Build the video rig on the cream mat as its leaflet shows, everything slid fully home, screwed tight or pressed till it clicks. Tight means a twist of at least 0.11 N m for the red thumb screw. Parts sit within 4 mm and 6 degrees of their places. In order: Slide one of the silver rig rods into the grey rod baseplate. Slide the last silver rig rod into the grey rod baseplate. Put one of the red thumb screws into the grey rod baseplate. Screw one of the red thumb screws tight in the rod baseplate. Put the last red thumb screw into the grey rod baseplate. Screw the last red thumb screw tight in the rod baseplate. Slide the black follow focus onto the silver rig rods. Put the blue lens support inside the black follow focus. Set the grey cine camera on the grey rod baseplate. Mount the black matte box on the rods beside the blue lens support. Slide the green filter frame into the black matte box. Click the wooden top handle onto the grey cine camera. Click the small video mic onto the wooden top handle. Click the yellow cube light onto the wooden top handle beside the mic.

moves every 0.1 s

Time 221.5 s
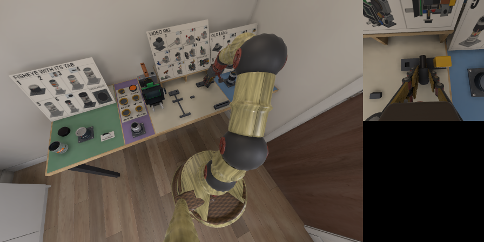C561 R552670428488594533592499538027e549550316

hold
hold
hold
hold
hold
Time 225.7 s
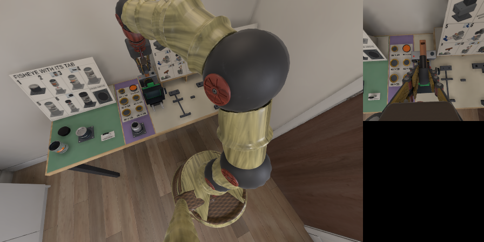C561 R452610390487594533593499538026e524534284

R503498500
hold
hold
R502498499
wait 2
R502502499
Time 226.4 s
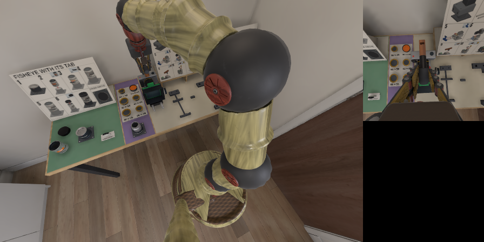C561 R453610390487594533593499538026e525534284

R502506499500501501500
R501508499
R501506498
R501504499
hold
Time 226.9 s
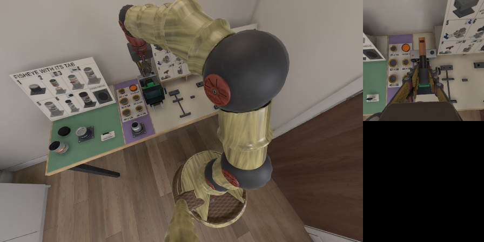C561 R453614390487594533593500537026e524534285

hold
hold
R502503499
R502509499
R501513500
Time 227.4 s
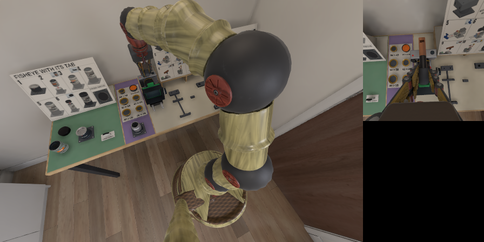C561 R452615391486593535593500537026e524534285

R501516500
R501516501
hold
hold
R501509501
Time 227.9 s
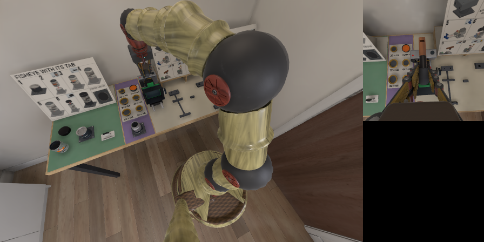C561 R452615391486593535593500537026e524534286

R501503501
R501498501
R501494500
R502493500
hold
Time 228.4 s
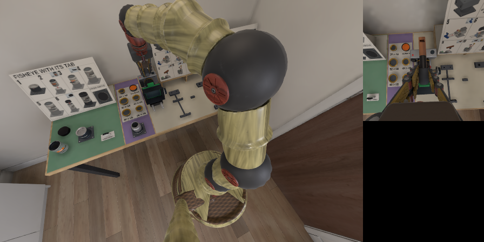C561 R453615390487594532593500537026e524534285

hold
R501496500
R501498500501500501515
hold
R501498500
hold
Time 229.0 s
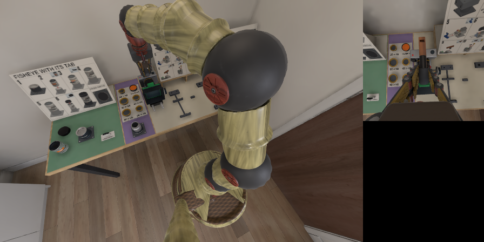C561 R453615390487594532593500537027e524534285

hold
hold
hold
hold
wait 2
R503488495
